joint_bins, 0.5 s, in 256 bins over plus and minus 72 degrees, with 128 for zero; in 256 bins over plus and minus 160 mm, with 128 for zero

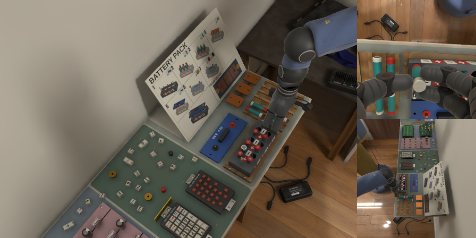R joints 100 35 -118 110 -64 2 44, 691 -155 91, -3 5 -100, -49 87 6, 8, tips 0 -16 159, 15 14 160, -15 14 160. Torso joints 770. Base. Camera 227 318 1092, 53 -15 -83, -40 -91 -9

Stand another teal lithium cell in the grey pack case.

129 128 129 129 127 129 129 0 128 131 127 128 126 127 128 125 127 128 128 128 128
